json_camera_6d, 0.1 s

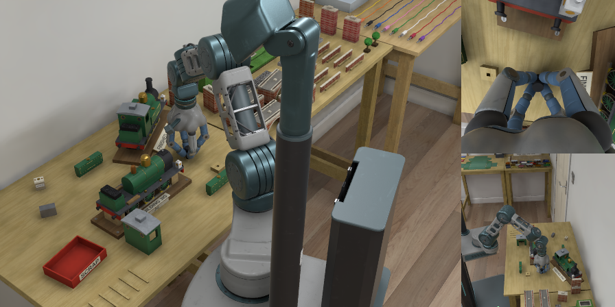R -121 -9 1823, 1 79 61, -34 -57 75, 12, tips 0 -16 157, 16 0 157, 0 15 157, -15 0 157. Base. Camera 1121, -1 -80 -60
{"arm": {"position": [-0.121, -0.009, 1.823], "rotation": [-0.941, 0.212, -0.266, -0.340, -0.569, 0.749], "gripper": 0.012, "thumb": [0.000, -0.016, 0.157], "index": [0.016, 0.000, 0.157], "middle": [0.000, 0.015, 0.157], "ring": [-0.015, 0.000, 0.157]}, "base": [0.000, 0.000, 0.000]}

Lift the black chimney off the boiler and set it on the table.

{"arm": {"position": [-0.121, -0.009, 1.823], "rotation": [-0.940, 0.212, -0.266, -0.340, -0.569, 0.749], "gripper": 0.000, "thumb": [0.000, -0.017, 0.157], "index": [0.015, 0.000, 0.157], "middle": [0.000, 0.014, 0.157], "ring": [-0.016, 0.000, 0.157]}, "base": [0.000, 0.000, 0.000]}
